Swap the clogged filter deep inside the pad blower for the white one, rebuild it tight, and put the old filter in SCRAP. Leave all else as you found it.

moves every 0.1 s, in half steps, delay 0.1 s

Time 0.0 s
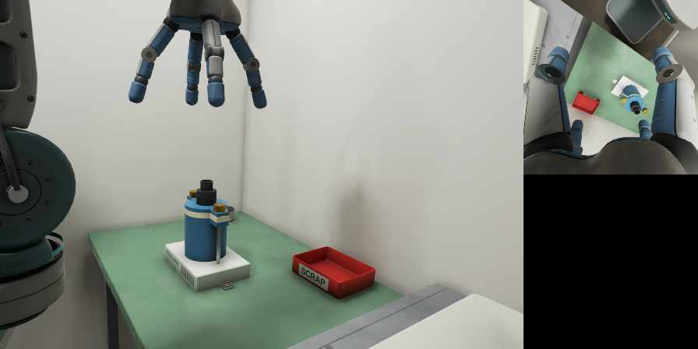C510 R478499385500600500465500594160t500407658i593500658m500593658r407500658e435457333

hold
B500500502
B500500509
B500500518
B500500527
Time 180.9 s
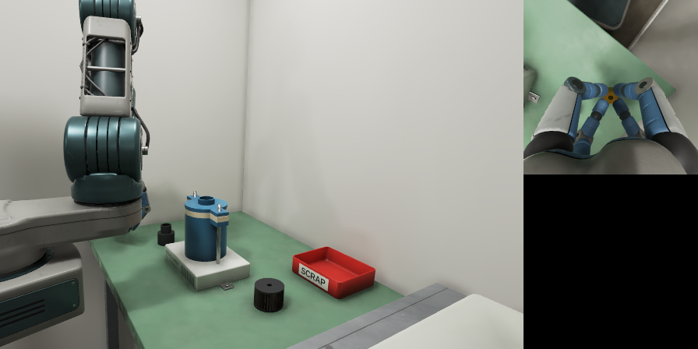C510 R414583472500600500459500591018t500481656i519500657m500518657r482500656e429463423

R580420471500408500500
R587426470498400499500
R592432468498396499500
R592434468498394499500
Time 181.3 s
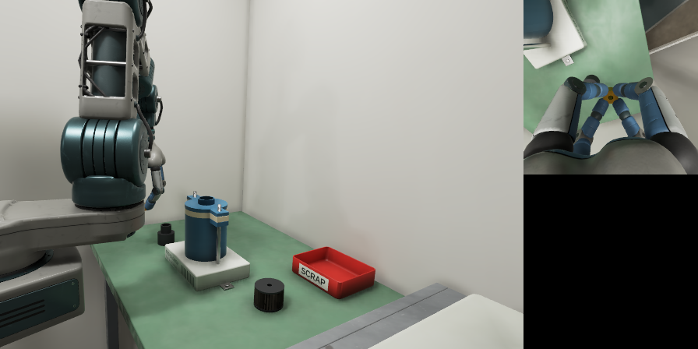C510 R431563466500600501411499547018t500481656i519500657m500518657r482500656e438458406

R592436468500392500500
R590438469501394498500
R582446470499402497500
R572456474499416497500
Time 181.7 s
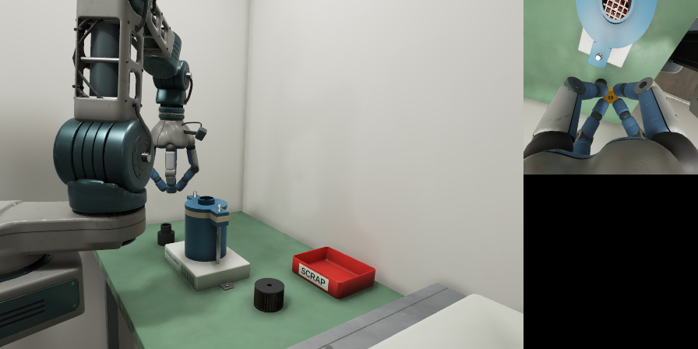C510 R450550459499600501404500472018t500481656i519500657m500518657r482500656e443457392

R554478482498436499500
R538500488500456500500
R519518495500476500500
R507526499
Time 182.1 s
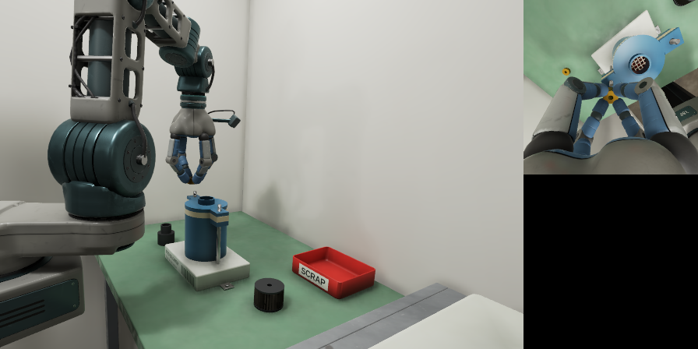C510 R462544455500600500427500432018t500481656i519500657m500518657r482500656e445457388

R501524498
R500518500501500498500
R500510500
Rt500509496i484499491m500483491r515499493
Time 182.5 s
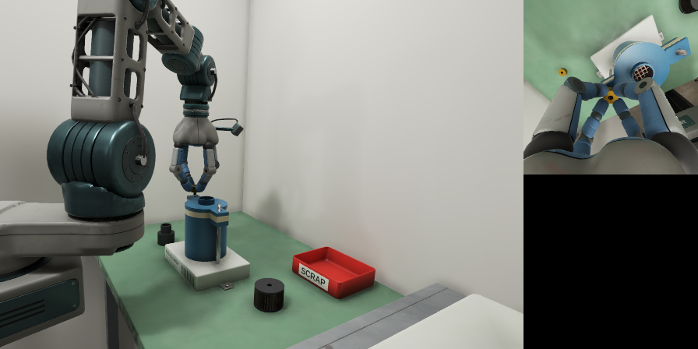C510 R464549455500600500432500427018t500481656i519500657m500518657r482500656e446457390

Ri484499491r515499493
Ri484499491r515499493
R498500499i484499492r515499493
R498506499i484499492r515499493
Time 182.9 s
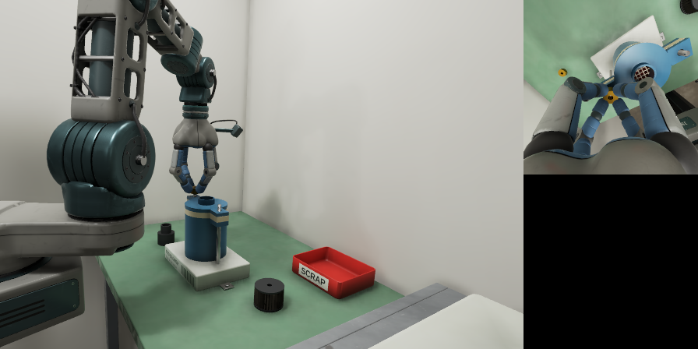C510 R463550455500600500432500427018t500481656i518500656m500518657r482500656e446458390

R500512500500504500500i484499492r515499492
R502510501500524500500i484499492r515499492
R500504500500548500500i484499492r515499492
R500502500500580500500i484499492r515499493
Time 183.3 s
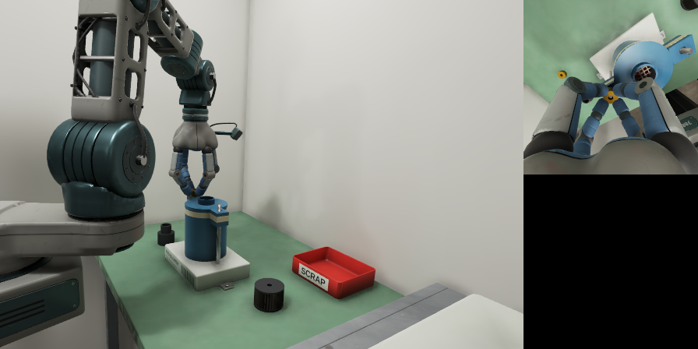C510 R463551455500600500429500429018t500481656i518500656m500518657r482500656e446458391

R500502500500604500500i484498492r515498493
R500502500500614500500i484498492r515498493
R500502500499616502500i484498492r515498492
R500502500499618502500i484498492r515498492
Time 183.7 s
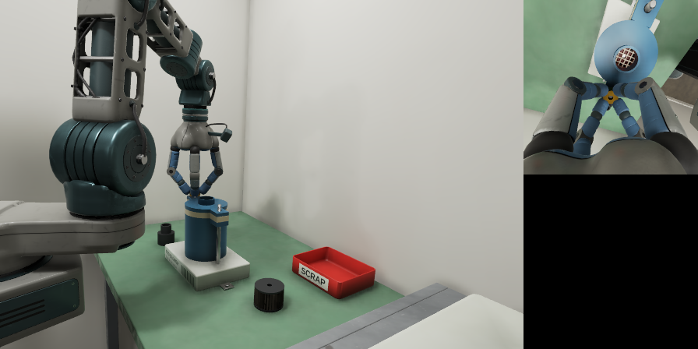C510 R463551455500600500400500493018t500481656i518500656m500518657r482500656e445457391

R500502500500618500500i484498492r515498492e501502503
R500502500500618500500i484498492r515498492
R500502500500616500500i484498492r515498493
R500502500499616502500i484498492r515498492
